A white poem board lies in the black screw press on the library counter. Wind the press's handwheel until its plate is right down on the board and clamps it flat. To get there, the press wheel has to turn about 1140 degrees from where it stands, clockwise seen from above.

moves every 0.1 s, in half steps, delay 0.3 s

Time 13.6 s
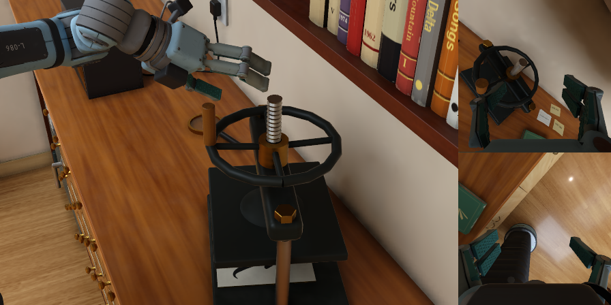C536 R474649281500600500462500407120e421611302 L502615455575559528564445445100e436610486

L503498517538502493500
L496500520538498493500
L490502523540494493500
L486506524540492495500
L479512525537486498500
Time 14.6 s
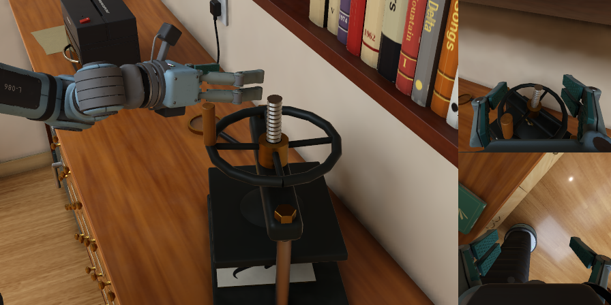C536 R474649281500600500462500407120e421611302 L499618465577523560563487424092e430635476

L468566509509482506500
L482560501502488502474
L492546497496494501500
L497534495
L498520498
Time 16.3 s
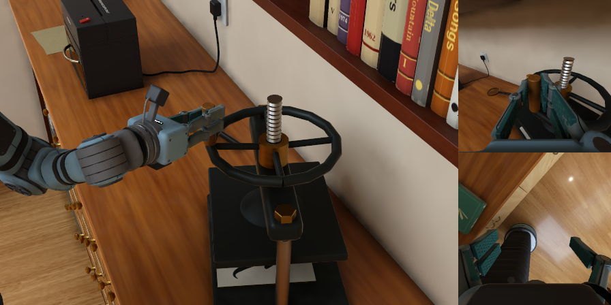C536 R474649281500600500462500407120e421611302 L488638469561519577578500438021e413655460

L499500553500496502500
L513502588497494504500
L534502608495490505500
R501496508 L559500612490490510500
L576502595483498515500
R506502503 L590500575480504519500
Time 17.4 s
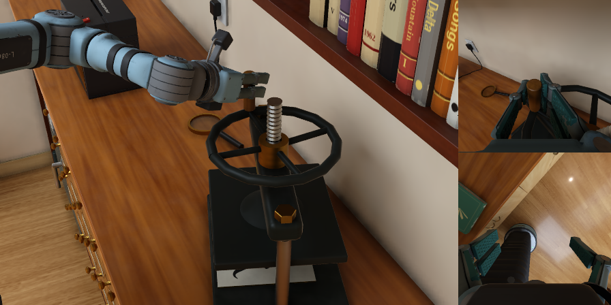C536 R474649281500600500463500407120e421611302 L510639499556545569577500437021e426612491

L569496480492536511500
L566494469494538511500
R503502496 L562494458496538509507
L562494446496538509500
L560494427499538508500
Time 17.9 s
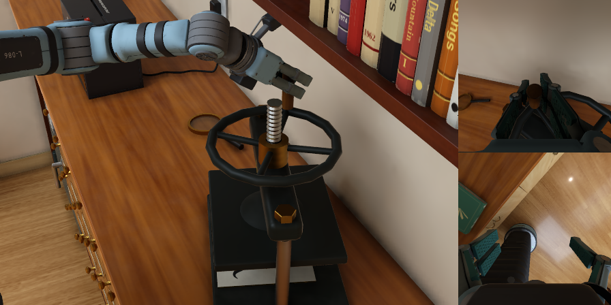C536 R474649281500600500462500407120e421611302 L528640499565563543556499417021e432614487

L557494407499536506500
L547492383500526500500
L530492367501518496500
L504492367504508491500
L480492373504498489500
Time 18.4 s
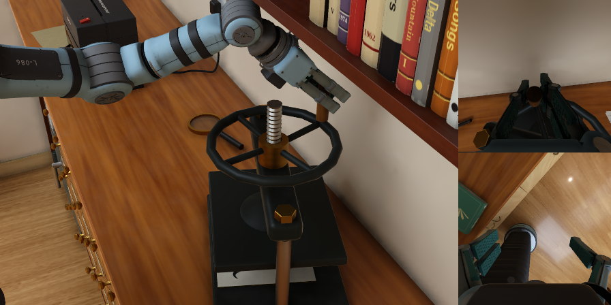C536 R474649282500600499462499407120e421611302 L544640485569570518526500403021e446619473

L458494385505490485500
L437496399505484483500
R496500497 L419498418506480479505
L404500436505476481507
L394502457507472481506
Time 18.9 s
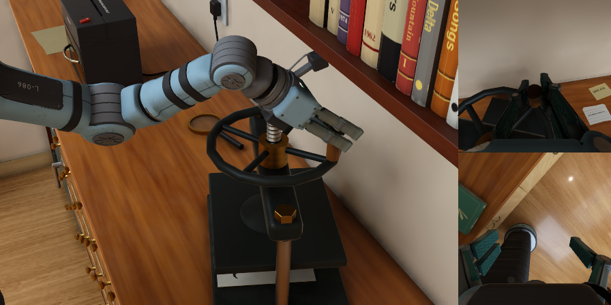C536 R474649281500600500462500407120e421611302 L541639455576562520525500403021e448631460

L388500476509470481500
L385502498511466482500
L385502518511466482500
L386500545513462484500
R495496503 L394500568513464484500
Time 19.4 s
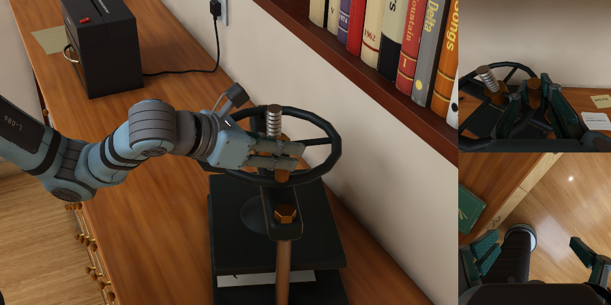C536 R474650281499600500462500407120e421611302 L516638444580543541546500411021e434650449

L412500592513468486500
L431500612514468488500
L460500623510468492500
L486502625509474496500
L515502619504478501500
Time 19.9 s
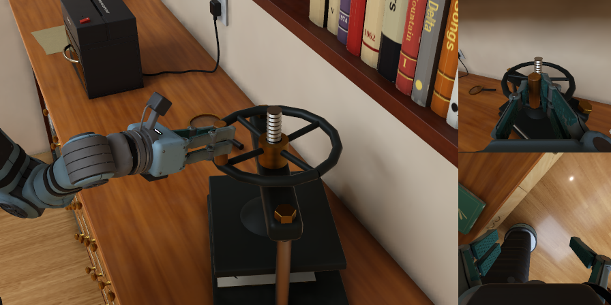C536 R474650280500600501462501407120e421611302 L490638457572526565567499426021e413659450

L539500611499482504500
R502500502 L561500600492486509500
L577498591488492512500
L591498573483498515500
L601498559479506517500
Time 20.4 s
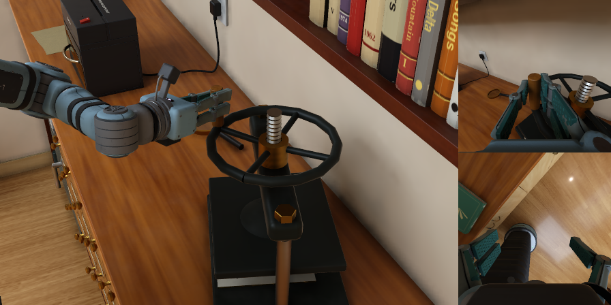C536 R473649280500600500462500407120e421611302 L493639486560524576579499438021e417633484

L607500535479514517500
L609500513483520515500
L614500486486524512500
L613500461490524508500
L603500433495522503500
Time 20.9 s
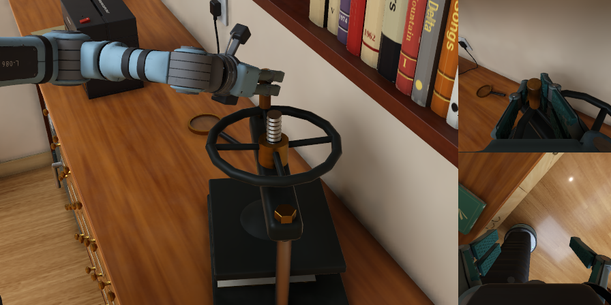C536 R474649280500600500462500407120e421611302 L517639500555549567577500436021e429619487

L590500415500518500500
L570498403503514496500
L547498407505510497500
L524498433
hold
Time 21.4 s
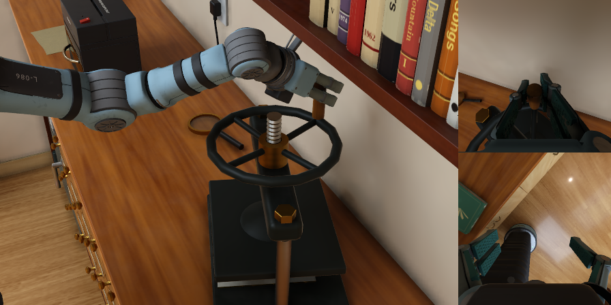C536 R474649282500600500463500407120e421611303 L542639489561558553566500425021e449627463

hold
hold
L503498470502502498500
L504498442505502497500
L496498406505502495500
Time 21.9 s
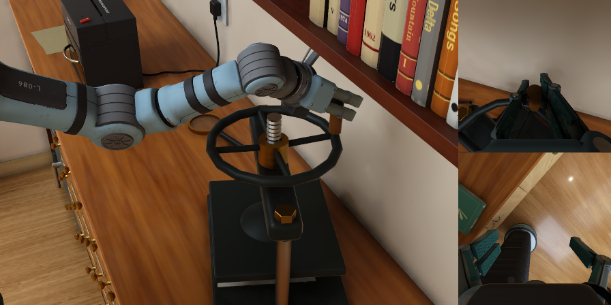C536 R474649281500600500462500407120e421611302 L546639478564557552563500422021e453628453

L480498385507502493500
L456500382508500491500
L436500393508498491500
L416500414510496492500
L404500432510494492500
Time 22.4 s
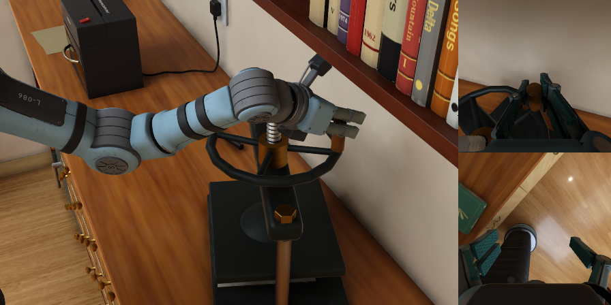C536 R474649282500600500462500407120e421611302 L544639462568551553562500421021e453634445

L393500452508492489500
L386500469510490492500
L381500493510488492500
R494498497 L384500514510484492500
L389500541510484492500
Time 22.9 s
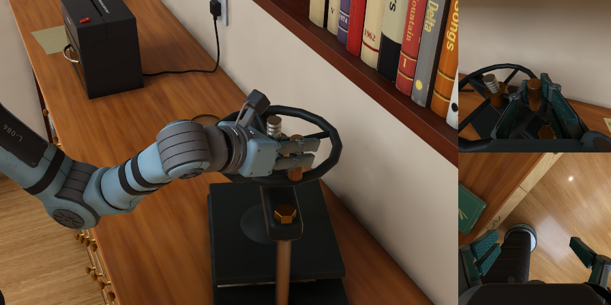C536 R475650281499600500462500407120e421611302 L521638445572539558563499422021e439651433

L399500563509482494500
L416500585509482494500
L431500601511480494500
R499496508 L453500616509482494500
L480500624509482494500
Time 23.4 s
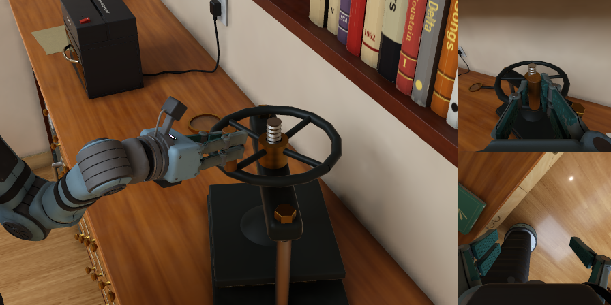C536 R474650280499600500462500407120e421611302 L495639452569528566569499428021e418661439

L508500623507482497500
R500498502 L536500614504484499500
L559498602500488502500
R502500502 L574498588497492504500
L588498575495496505500
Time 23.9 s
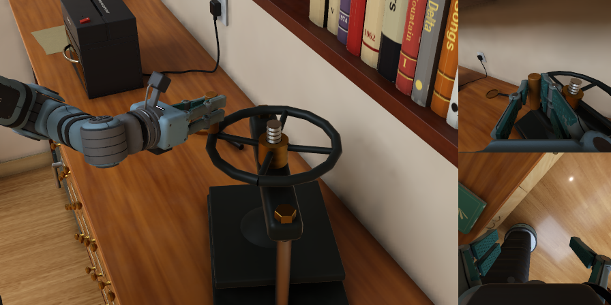C536 R474649281500600500462500407120e421611302 L490639480562521575577499436022e414641479

L597500558493502507500
L605500537493508507500
L611500518493510507500
L615502492493516505500
L611502469495518503500
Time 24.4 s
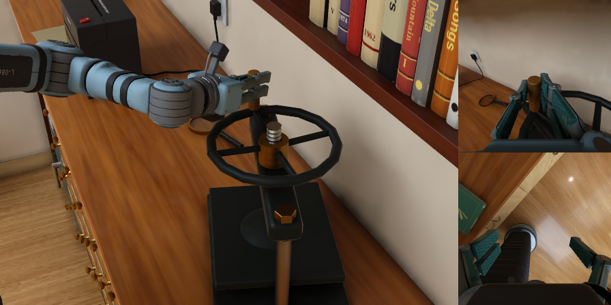C536 R474649280500600500462500407120e421611302 L511638498558529576579500439021e424624487

L602502443500516502500
L591502421500516502500
L575502398500514500500
L556502380500512498500
L532502368502510498500
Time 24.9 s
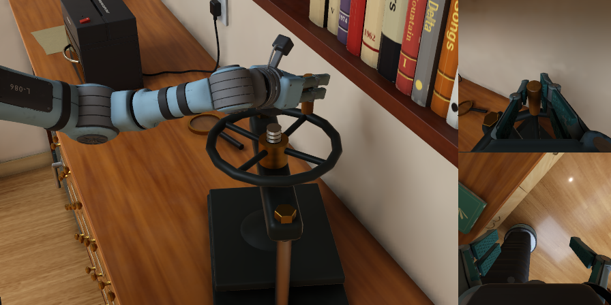C536 R473649281500600500463500407120e421611303 L537638493564536568573500432021e442634465

L503500369502508498500
L476500374
L453500390503504496500
L430500404
L413500419505498497500
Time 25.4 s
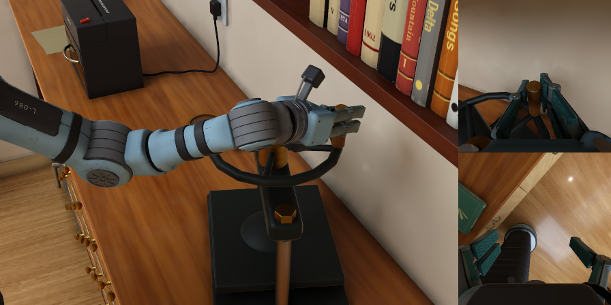C536 R474649281500600500462500407120e421611302 L545639465568534564568500427021e450638442

L399500437505494497500
L390500454
L382498479502494498500
L382498501505492497500
L390498523507488497500
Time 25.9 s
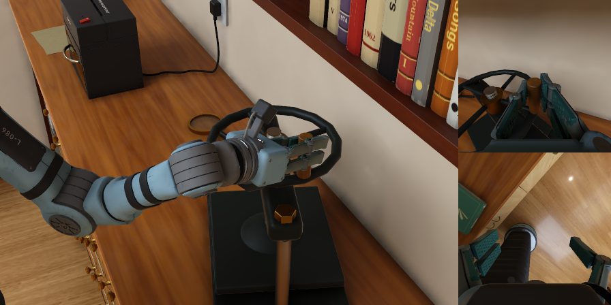C536 R474650281499600500462500407120e421611302 L525639446571530564567500426021e438651430

L395498544505486497500
R496498499 L404498570507484497500
L419498591507484497500
L440500607507484495500
L461500617507484495500
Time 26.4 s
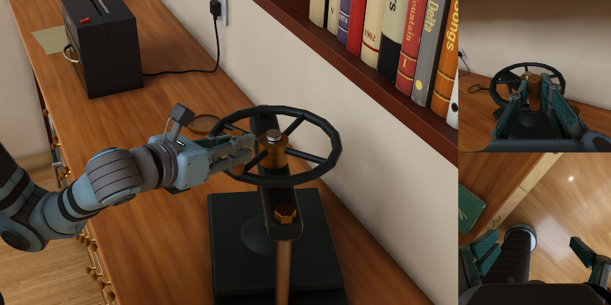C536 R474650281499600500462500407120e421611302 L497639450569525568570499429021e418661433

L489500618507482497500
L514498616504482499500
L540498605502484500500
L558496596502486502500
L560498572500490502500
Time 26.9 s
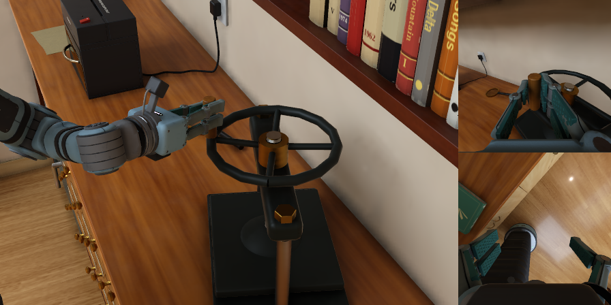C536 R474649281500600500462500407120e421611302 L489639476562520576577499436022e413647473

L555498555
L542498536502500500500
L528498523
R499498504 L516498515502500500500
hold
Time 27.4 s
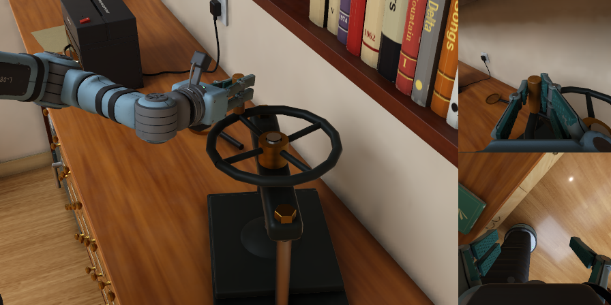C536 R474650280500600500462500407120e421611302 L503639495555522580582499443021e422629485

hold
R505500507 L512500510502502500531
hold
hold
hold
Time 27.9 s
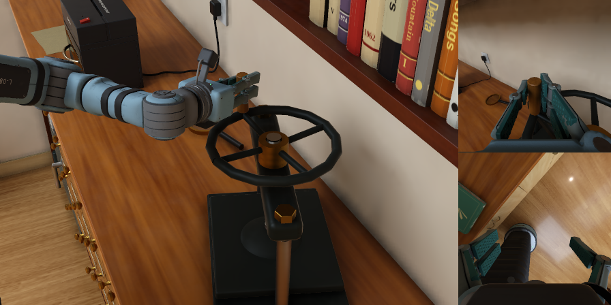C536 R473649280500600500462500407120e421611302 L504638496554523581583500445021e423630483

hold
L497498495
L495496493502500498525
L495490485
L491484472505500497540
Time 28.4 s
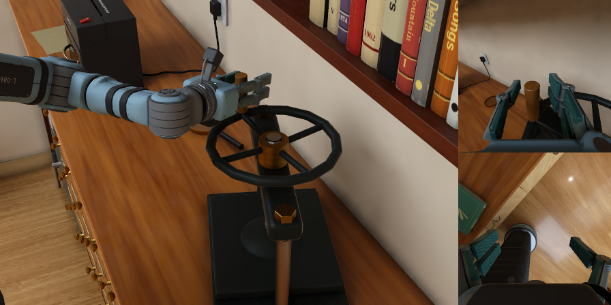C536 R474649281500600500462500407120e421611302 L506639498555522581583500444052e424630483

L486472453507500495535
L479460435509500494534
L475450422512500492500
L473450422514500490500
L477458433512500492500
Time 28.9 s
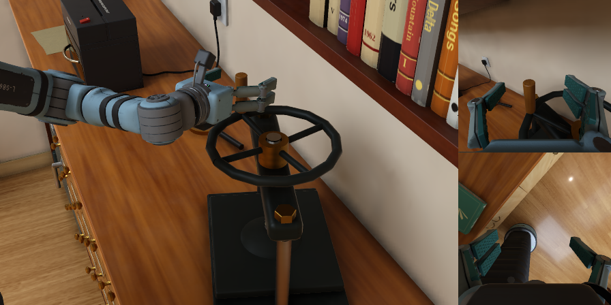C536 R474649281500600500462500407120e421611302 L503634490555518581583500444105e424634480

L483468448509500494500
R500498500 L490482474507498495500
L497492491
hold
hold
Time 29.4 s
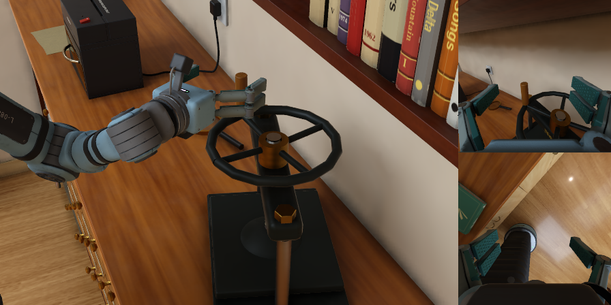C536 R474649281500600500462500407120e421611302 L497623473557508582582500443120e426650461

L498500500
hold
hold
hold
hold
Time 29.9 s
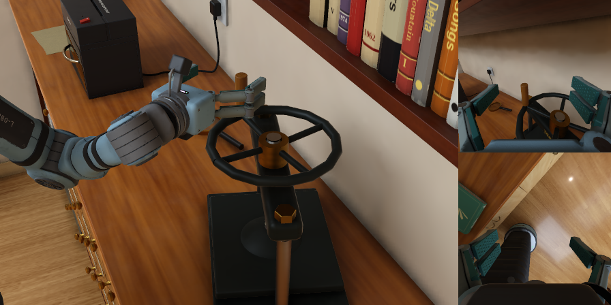C536 R474649281500600500462500407120e421611302 L497623473556507583583500444120e426651458

hold
hold
hold
hold
hold
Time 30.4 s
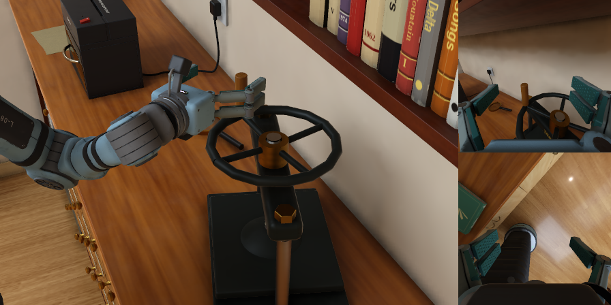C536 R474649281500600500462500407120e421611302 L497623473556507583583500444120e426651458

hold
hold
hold
hold
hold
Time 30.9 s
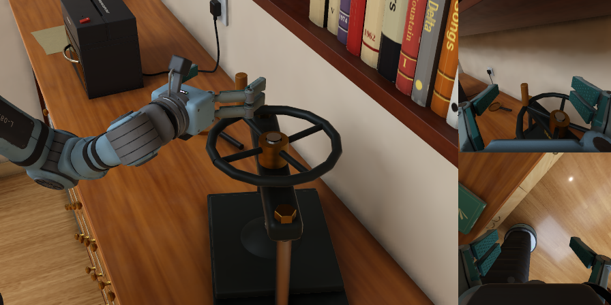C536 R474649281500600500462500407120e421611302 L497623473556507583583500444120e426651458

done
